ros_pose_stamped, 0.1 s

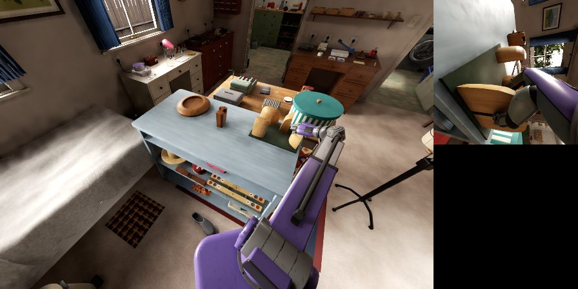R 595 -477 88, 56 -32 -76, 59 80 9, 49, tips 15 13 122, 21 75 123, 3 79 123, -12 75 120, -28 79 107. Base. Head -12 49. Camera 32 154 754, 65 -13 -75, -20 -98 0
pose: {position: {x: 0.5948, y: -0.4774, z: 0.0875}, orientation: {x: 0.306, y: 0.888, z: -0.064, w: 0.338}}
gripper: {position: 0.0492}
thumb: {thumb_x: 0.0153, thumb_y: 0.0126, thumb_z: 0.1222}
index: {index_x: 0.0207, index_y: 0.0745, index_z: 0.1231}
middle: {middle_x: 0.0033, middle_y: 0.0789, middle_z: 0.1231}
ring: {ring_x: -0.0123, ring_y: 0.0747, ring_z: 0.1198}
little: {little_x: -0.0280, little_y: 0.0795, little_z: 0.1069}
base: {forward: 0.0000, left: 0.0000, turn_left: 0.000}
head: {pan: -0.201, tilt: 0.849}

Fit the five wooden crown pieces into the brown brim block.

pose: {position: {x: 0.5946, y: -0.4777, z: 0.0873}, orientation: {x: 0.306, y: 0.888, z: -0.064, w: 0.338}}
gripper: {position: 0.0313}
thumb: {thumb_x: 0.0168, thumb_y: 0.0327, thumb_z: 0.1182}
index: {index_x: 0.0207, index_y: 0.0673, index_z: 0.1216}
middle: {middle_x: 0.0044, middle_y: 0.0734, middle_z: 0.1217}
ring: {ring_x: -0.0123, ring_y: 0.0725, ring_z: 0.1193}
little: {little_x: -0.0280, little_y: 0.0735, little_z: 0.1077}
base: {forward: 0.0000, left: -0.0001, turn_left: 0.000}
